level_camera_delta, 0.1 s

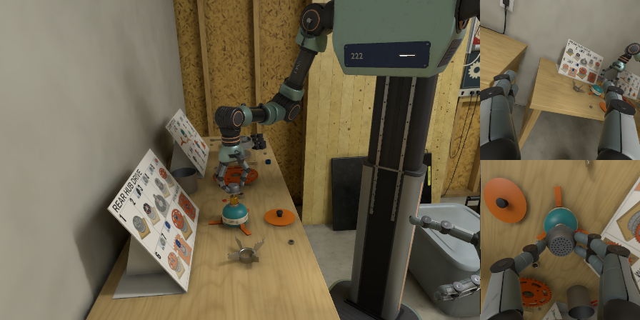R -43 448 932, 0 100 0, -88 0 -47, 43, tips 0 -31 145, 12 30 146, -12 30 146. L 341 386 467, -99 7 15, 11 -38 92, 126, tips 0 75 145, 12 -74 147, -12 -74 147. Base. Camera 598, -2 36 93, 100 5 0

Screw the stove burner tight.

R499500500500443500499t500500500i500500500m500500500 L500500500500500500500 B500500500
